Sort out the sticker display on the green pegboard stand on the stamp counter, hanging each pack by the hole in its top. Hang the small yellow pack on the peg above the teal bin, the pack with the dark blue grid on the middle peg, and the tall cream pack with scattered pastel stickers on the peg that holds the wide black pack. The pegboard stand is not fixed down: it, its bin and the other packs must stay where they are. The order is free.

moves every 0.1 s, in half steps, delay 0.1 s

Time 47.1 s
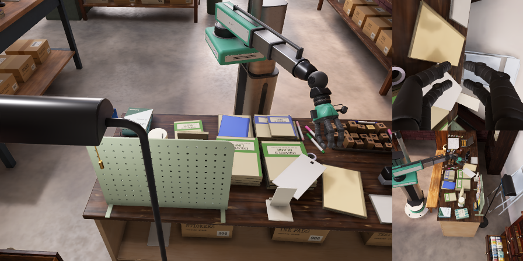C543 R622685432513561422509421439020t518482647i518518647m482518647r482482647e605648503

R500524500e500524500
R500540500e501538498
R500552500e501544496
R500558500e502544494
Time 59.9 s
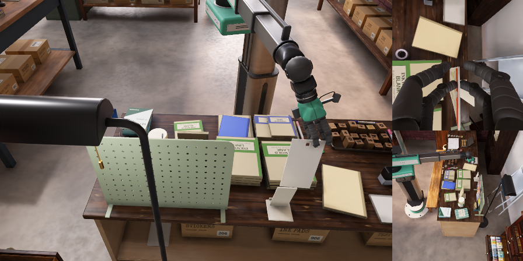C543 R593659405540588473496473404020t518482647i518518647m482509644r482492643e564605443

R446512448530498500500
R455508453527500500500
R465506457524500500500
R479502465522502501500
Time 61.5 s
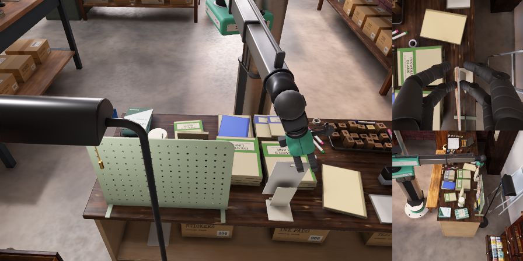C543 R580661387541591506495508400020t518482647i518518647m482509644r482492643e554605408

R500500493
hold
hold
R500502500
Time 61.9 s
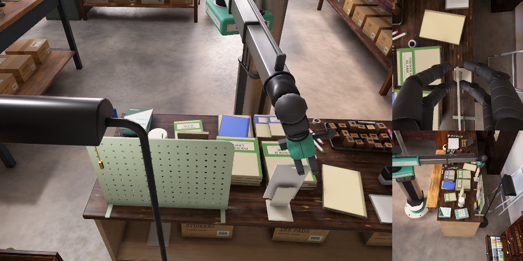C543 R580661385541591507495509401020t518482647i518518647m482509644r482492643e554605406

R500512500e498512499
R500528500e500528500
R500540500e500540500
R500540500e500540500
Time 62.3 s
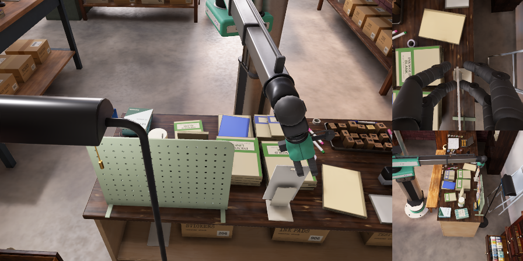C543 R580665385541591507495509401020t518482647i518518647m482509644r482492643e554610406

R500530500e500530500
R500514500e498514499
hold
hold
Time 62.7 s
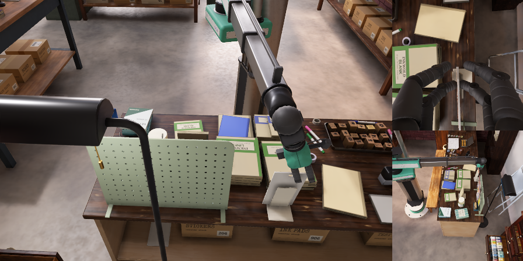C543 R580671385541591507495509401020t518482647i518518647m482509644r482492643e554614406

hold
hold
R498500496497502500500
R499502492
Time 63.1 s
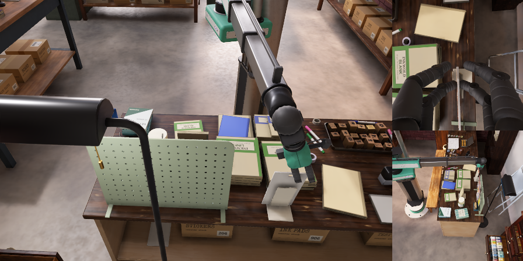C543 R580670385541591506495509401020t518482647i518518647m482509644r482492643e553614406

R500502490494500501500
R501502488493500500500
R499500492
R499500492496500499500
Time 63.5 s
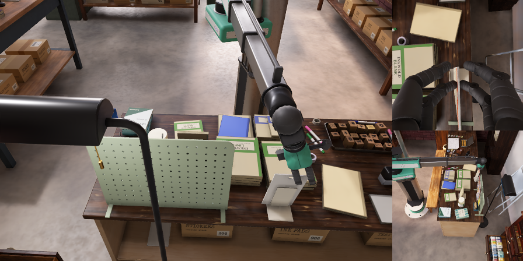C543 R579671383541591502494505400020t518482647i518518647m482509644r482492643e553614406

hold
hold
hold
hold
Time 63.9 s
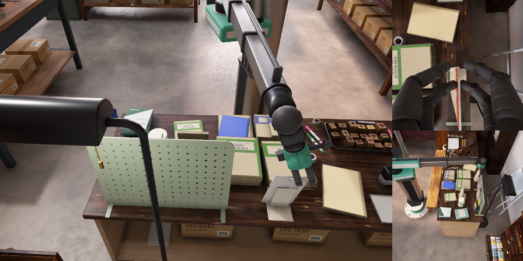C543 R579671382541591501494503400020t518482647i518518647m482509644r482492644e553614406

Rm500499500r500501500
Rt500499500i500501500m500501500r500499500
Rt500497500i500503500m500502500r500498500
Rt500496500i500504500m500504500r500496500
Rt500495500i500505500m500505500r500495500
Rt500497500i500503500m500509501r500491502
Rm500509502r500490503
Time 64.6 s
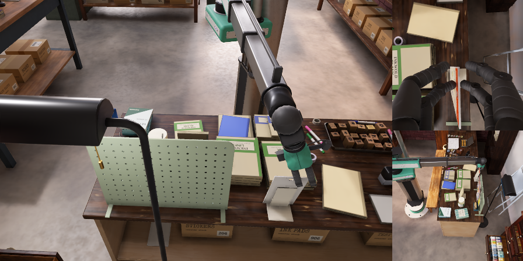C543 R579671382541591501494503400029t518477647i518522647m482513644r482488644e553614406

Rm500508502
Rr500495501
hold
Rr500498500
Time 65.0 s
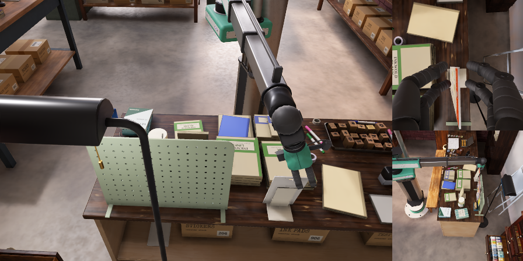C543 R579671382541591501494503400030t518477647i518523647m482522646r482478646e553614406

Rm500501500
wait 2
R500500500494498501500t500492500i500508500m500508500r500491500
R499500502487496501500t500484500i500517500m500517500r500483500
R500498503481496499500t500477500i500524500m500524500r500476500
R500496503476494500500t500474500i500527500m500527500r500473500
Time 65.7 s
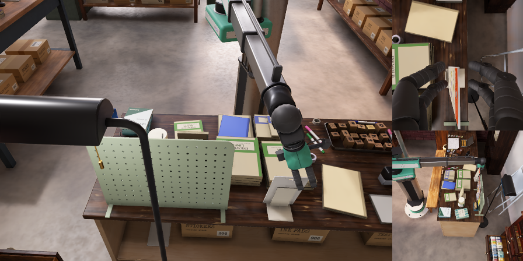C543 R579671382541591496496497400051t518466647i518533647m482533647r482467647e553614411

R498496503470494503500t500475500i500528500m500528500r500472500
R499492504466496503500t500481499i500522499m500522499r500478499
R499486504464498501500t500487499r500487499
R498484506465500504500t500493499
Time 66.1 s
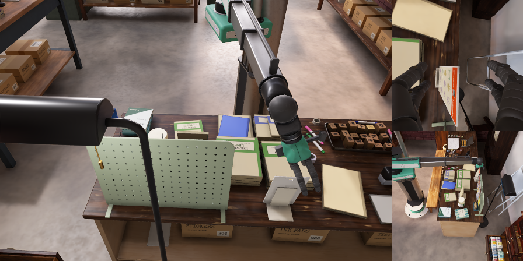C543 R579669382540589476500474403111t518437647i518564647m482564647r482436647e554614423

R499480509464502506500m500502500r500498500
R499474512465504504500t500499500
R498470513465508504500
R498466516465510504500t500501500
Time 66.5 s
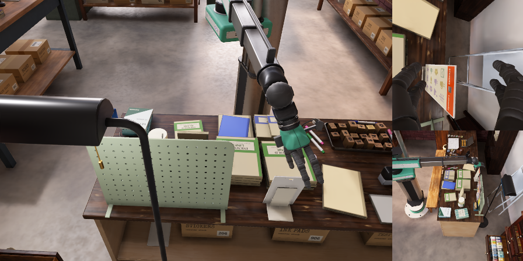C543 R578664384536580453500449414119t518432646i518567647m482567646r482433646e555614440

R499462519465510504500
R495460521466512503500
R490464520474520498500
R486470519481528491500
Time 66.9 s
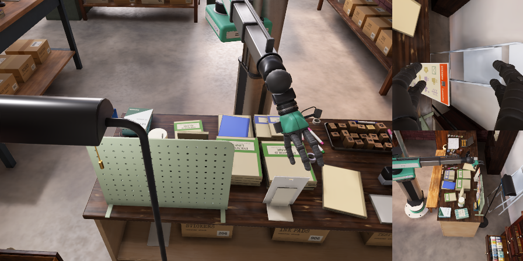C543 R577655387529566431494429430118t518433646i518567646m482567647r482433646e558614456

R485474517488530486500
R487478515492530484500
R488482513493530483500
R489484512494530481500
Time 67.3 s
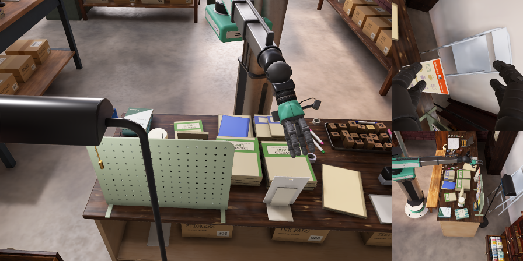C543 R574650390518557420471425440118t518433646i518567646m482567647r482433646e561614465

R487484511492530480500
R489482509494528478500
R490482510492526477500
R493484510493526475500
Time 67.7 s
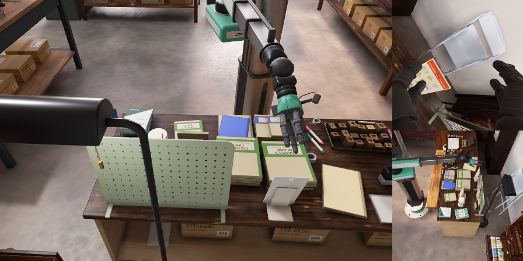C543 R571646393509551414448429452118t518433646i518567646m482567647r482433646e563614471

R493482510492524474500
R494482508492524474500
R496482509490522473500
R499480509490520473500
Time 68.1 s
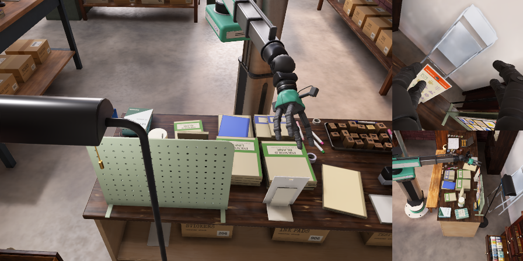C543 R569642395502544410427439468118t518433646i518567646m482567647r482433646e565614475

R499482509490520473500
R501482508490520470500
R501480508488518469500
R501480508488516469500
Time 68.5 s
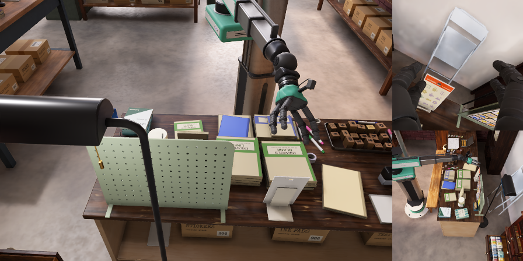C543 R569637396498537407412455484118t518433646i518567646m482567647r482433646e568614479

R503480510488516469500
R504480508488514469500
R506480509488512469500
R507482507490512470500
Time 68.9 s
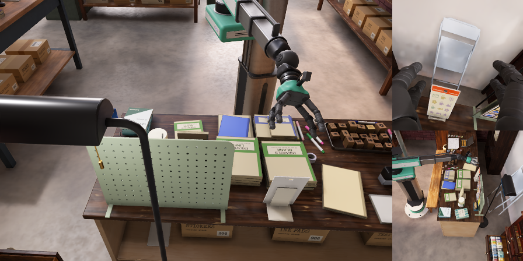C543 R570633398495530405403477497118t518433646i518567646m482567647r482433646e569614482

R509484509490510473500
R507486507492506477500
R504490505493504483500
R503494502497504488500
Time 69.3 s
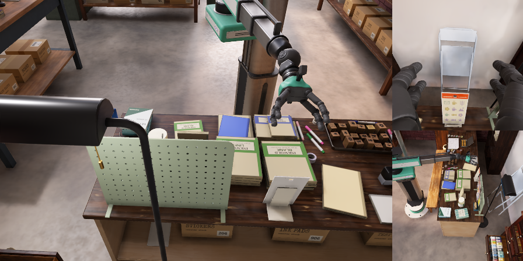C543 R571629400494524403400496505118t518433646i518567646m482567647r482433646e571614484

R502496501497502493500
R500498500
hold
hold
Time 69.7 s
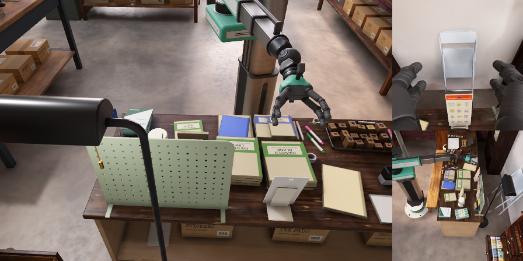C543 R572629400494523403400500506118t518433646i518567646m482567647r482433646e571614484

R500502500
R500510500e500510500
R500520500e500522500
R500530500e500532500
R500540500e500538500
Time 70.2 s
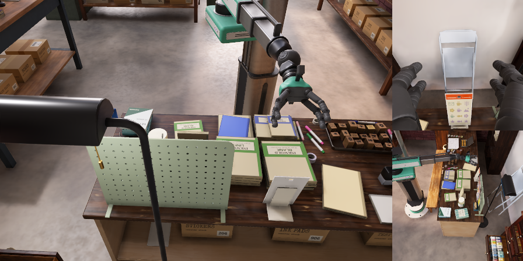C543 R572632400494523403400500506118t518433646i518567646m482567647r482433646e571618484

R500548500e501542498
R500556500e501544498
R500554500e501544498
R500552500e501544498
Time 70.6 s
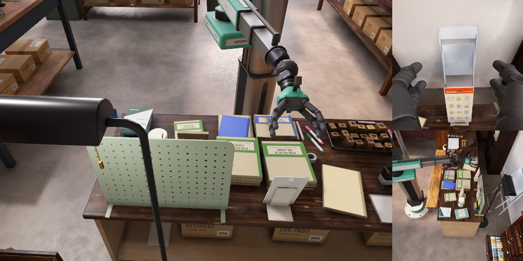C543 R572642400494525403400500506118t518433646i518567646m482567647r482433646e571628484

R500552500e501542498
R500550500e501544498
R498548499e500544500
R500548500e500544500
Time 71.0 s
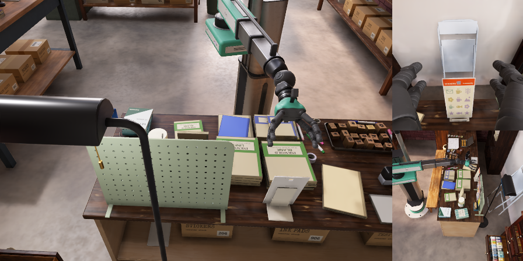C543 R572652400494525403400500506118t518433646i518567646m482567647r482433646e571638484

R500546500e500542500
R500550500e500542500
R500550500e500544500
R500550500e500542500
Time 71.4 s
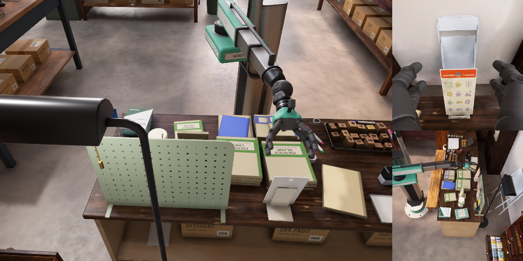C543 R572662400494525403400500506118t518433646i518567646m482567647r482433646e571648484

R500546500e500544500
R500548500e500542500
R500550500e500544500
R500548500e500544500
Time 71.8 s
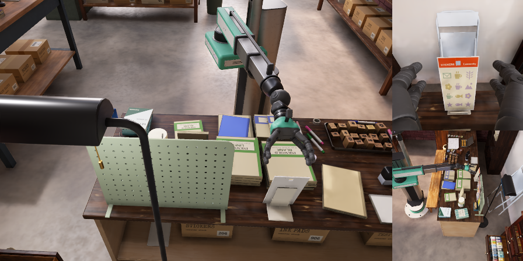C543 R572672400494525403400500506118t518433646i518567646m482567647r482433646e571658484

R500548500e500542500
R500544500e500544500
R500534500e502542501
R500522500e502528501
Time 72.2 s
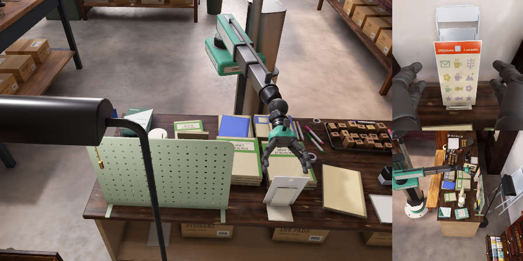C543 R572682400494524403400500506118t518433646i518567646m482567647r482433646e571668484

R500510500e500512500
R500502500
hold
hold
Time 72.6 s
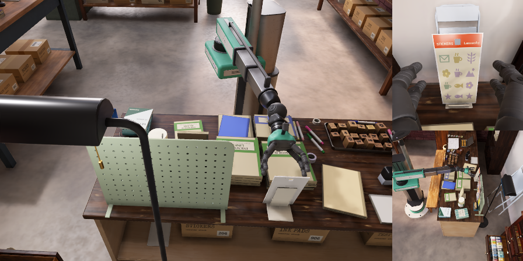C543 R572684400494523403400500506118t518433646i518567646m482567647r482433646e571670484

R500500497
R498502486
R497502473
R497502463
R497502460500500500500
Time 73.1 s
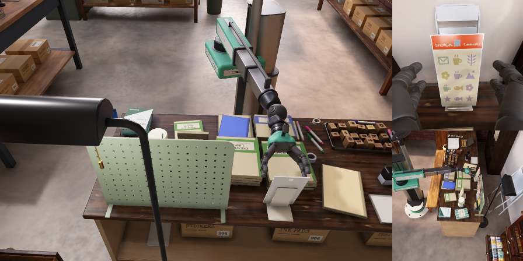C543 R571684396494524403400500506118t518433646i518567646m482567647r482433646e571670479

R496502465
R497502470500500500500
R499502474
R501502478
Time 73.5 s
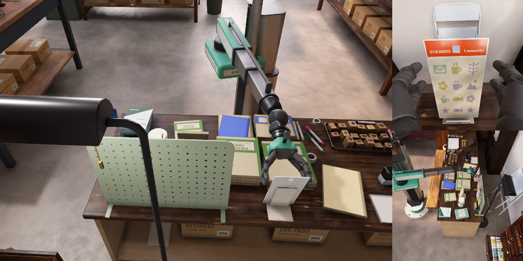C543 R570684389494524403400500506118t518433646i518567646m482567647r482433646e571670472

R501500488
R500500497
hold
hold
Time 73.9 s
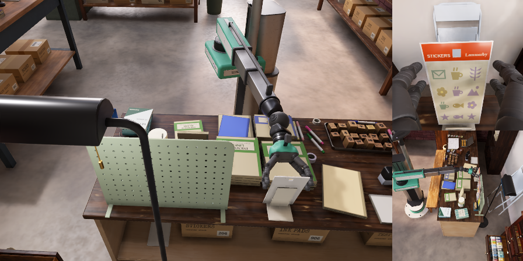C543 R570684386494524403400500506118t518433646i518567647m482567647r482433646e571670471

Rt500504500i500495500m500496500r500505500
Rt500505500m500495500r500506500
Ri500495500m500495500
Rt500503500i500495500m500495500r500505500
Ri500495500m500495500r500505500
Rt500502500i500495500m500495500r500506500
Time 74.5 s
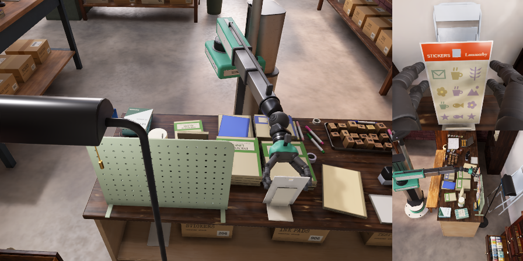C543 R570684386494524403400500506106t518438646i518560647m482561647r482440646e571670471

Rt500503500i500499500m500499500r500501500
Rt500504500i500501500
Rt500504500m500501500
Rt500499501i500496501m500497501r500504501
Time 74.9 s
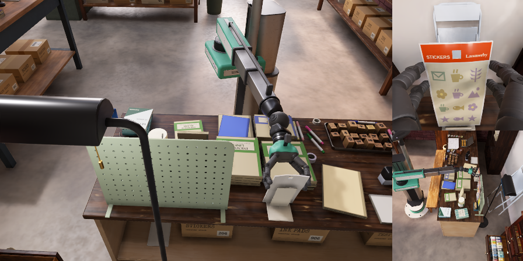C543 R571684386494524403400500506102t518442646i518560646m482560646r482441646e571670471

hold
Rt500499500
Ri500497500m500497500
Ri500498500
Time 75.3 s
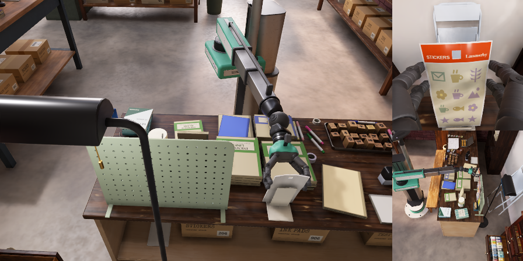C543 R571684386494524403400500506101t518440647i518557647m482558647r482442647e571670471

hold
R500500500
R500490500e500492500
R500474500e500474500
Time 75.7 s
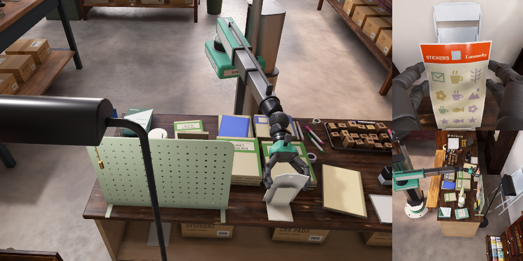C543 R570684386494524403400500506100t518440647i518557647m482558647r482442647e571669471

R500458500e500462500
R500450500e500456500
R500448500e502456501
R500452500e500456500
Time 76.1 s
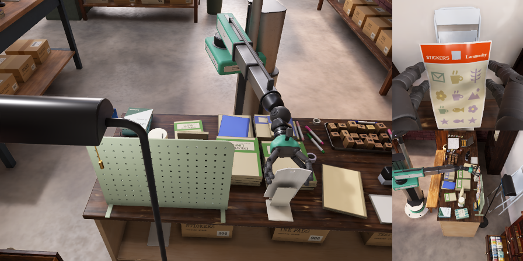C543 R571675386494523403400500506100t518440647i518557647m482558647r482442647e571660471

R500462500e500458500
R500480500e500474500
hold
hold
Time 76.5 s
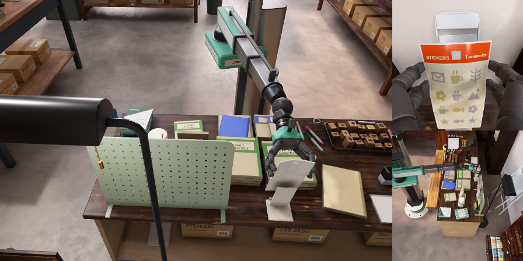C543 R571668386494524403400500506100t518440647i518557647m482558647r482442647e571654471

hold
hold
R498496513
R495492531497500500500
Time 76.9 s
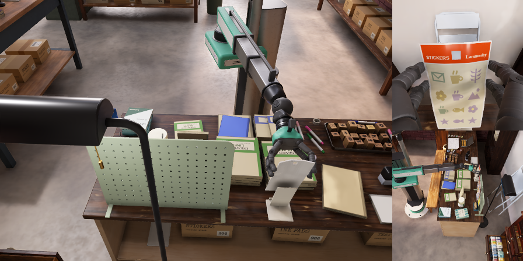C543 R570668387494524403400500506100t518440647i518557647m482558647r482442647e570654472

R493486544493500500500
R492486551492500501500
R490486555492500501500
R489484556492500501500
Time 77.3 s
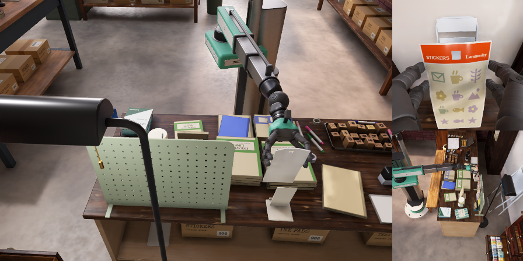C543 R569665398494519402400500506100t518440647i518557647m482558647r482442647e569654483

R480486552492500501500
R472486546493500500500
R455488534493500500500
R440490525493500500500
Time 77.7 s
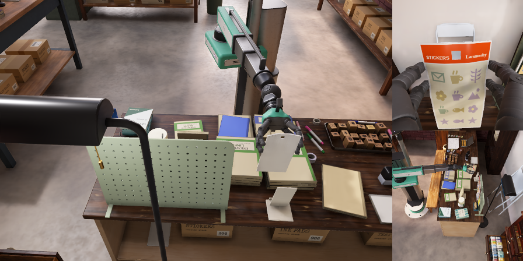C543 R562662408494514401400500506100t518440647i518557647m482557647r482442647e563654494

R431492514
R429492506497502500500
R430492501497502500500
R429494503497500500500
